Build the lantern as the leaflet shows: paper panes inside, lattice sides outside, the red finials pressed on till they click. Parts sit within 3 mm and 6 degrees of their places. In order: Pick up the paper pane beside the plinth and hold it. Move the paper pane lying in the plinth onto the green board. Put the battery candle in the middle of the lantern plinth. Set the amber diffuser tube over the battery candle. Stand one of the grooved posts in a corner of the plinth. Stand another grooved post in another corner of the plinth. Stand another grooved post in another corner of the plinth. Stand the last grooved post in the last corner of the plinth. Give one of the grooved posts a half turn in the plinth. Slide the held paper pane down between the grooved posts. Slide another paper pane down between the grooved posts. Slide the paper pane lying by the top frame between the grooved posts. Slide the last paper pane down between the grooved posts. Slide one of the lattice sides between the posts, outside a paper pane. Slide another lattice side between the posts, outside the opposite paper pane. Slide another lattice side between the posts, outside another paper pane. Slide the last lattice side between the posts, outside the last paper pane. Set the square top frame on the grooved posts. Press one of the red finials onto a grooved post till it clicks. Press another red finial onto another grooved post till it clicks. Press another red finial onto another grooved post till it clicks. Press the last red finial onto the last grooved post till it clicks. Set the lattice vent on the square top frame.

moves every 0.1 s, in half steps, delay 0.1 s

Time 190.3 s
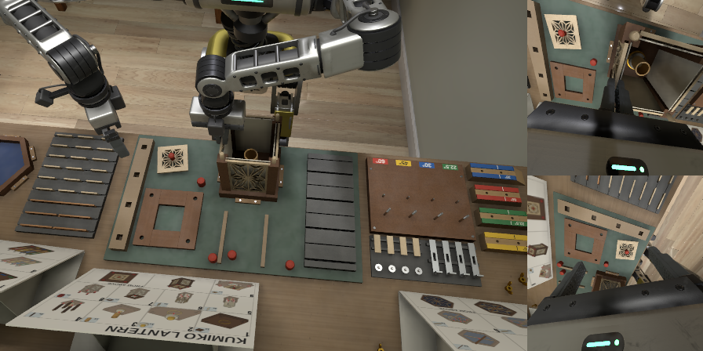C564 R423670358500600500456500590110e375620412 L480682363500600500600500493004e550610369

hold
hold
hold
hold
hold
R515526490500514500460 L505470498
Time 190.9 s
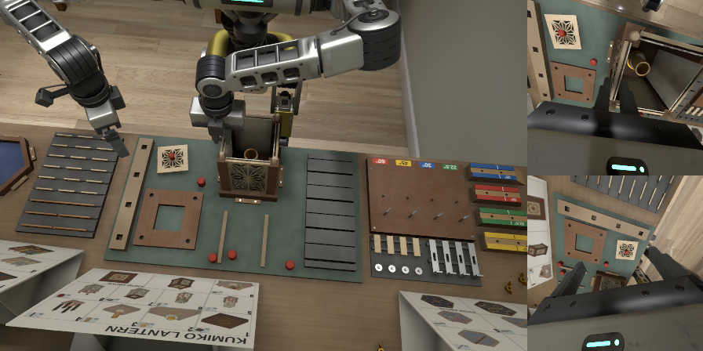C564 R423670358500600500456500590110e375620412 L480682363500600500600500493016e550610369

R528554476500528500460 L517442498
R535576473500532500460 L548442491
R535586473500532500484 L578458485
R535592473500530500500 L596468481e591488521
R532594474500526500500 L601476481e592492526
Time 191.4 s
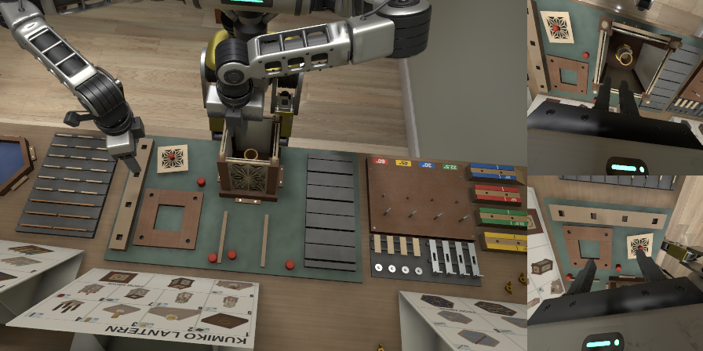C564 R431688352500600501480499598070e379623404 L493670360500600500600500493016e560606372

R531594476498524499500 L601482481e595502530
R530594477498524499500 L602486482e589508533
R526586480500522500500 L603490480e584512538
R520576483500518500500 L603492480e580518540
R514562487498510499500 L603494480e576518545
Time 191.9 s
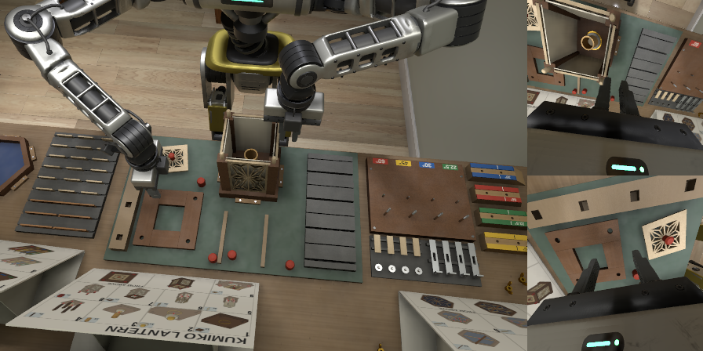C564 R439712346500600501502499600059e388633393 L521666355500600500600500493016e585606381

R508546493498506499500 L603496480
R505524496 L602498482
R503508499 L601502481498500499500
L591508482
L578514485
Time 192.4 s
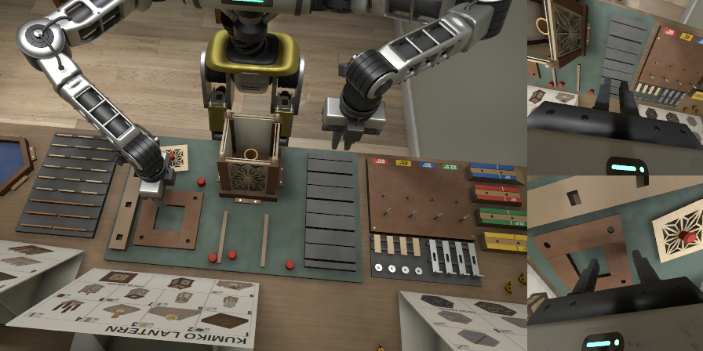C564 R440721345500600500506500600059e391638389 L549666350500600500600500493016e604613393

L558520488e523512526
L538524493e514508516
L518514496
hold
L500500500
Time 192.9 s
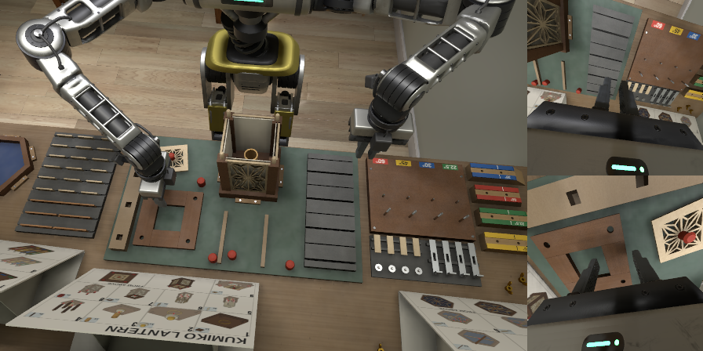C564 R440721345500600500506500600059e391638390 L560670348500600500600500493016e610618400

hold
R498502499
R498518499498500499500
R497536501
R497542501498500499500
R500536500
